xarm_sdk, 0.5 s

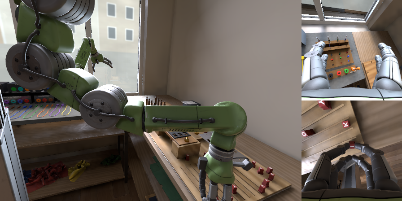R 368 -479 43, 1 0 -100, -67 -74 -1, 9, tips 18 -11 147, 18 14 147, -18 6 147, -18 -7 147. L 498 571 352, 59 52 -62, 78 -57 26, 126, tips 18 74 147, 18 -74 147, -18 -74 147, -18 74 147. Base. Camera 3 -591 425, 65 71 -27, 75 -66 5
right.set_servo_cartesian([367.8, -479.4, 42.6, -179.7, -0.2, -42.0])
right.set_gripper_position(58)
right.move_thumb(18.4, -10.9, 146.8)
right.move_index(18.4, 13.6, 147.2)
right.move_middle(-18.4, 6.3, 146.8)
right.move_ring(-18.4, -7.0, 146.6)
left.set_servo_cartesian([498.4, 571.2, 352.4, 157.4, -48.1, 70.8])
left.set_gripper_position(850)
left.move_thumb(18.4, 74.0, 146.6)
left.move_index(18.4, -74.1, 146.5)
left.move_middle(-18.4, -74.1, 146.5)
left.move_ring(-18.4, 74.1, 146.5)
base.move(0.0, 0.0, 0.0)

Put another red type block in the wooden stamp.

right.set_servo_cartesian([390.4, -433.5, 122.6, -180.1, -0.1, -51.2])
right.set_gripper_position(0)
right.move_thumb(18.4, -3.0, 144.1)
right.move_index(18.4, 2.5, 143.3)
right.move_middle(-18.4, -0.9, 143.3)
right.move_ring(-18.4, -0.4, 143.3)
left.set_servo_cartesian([498.3, 571.2, 352.5, 157.3, -48.1, 70.9])
base.move(-0.2, 0.0, 0.0)
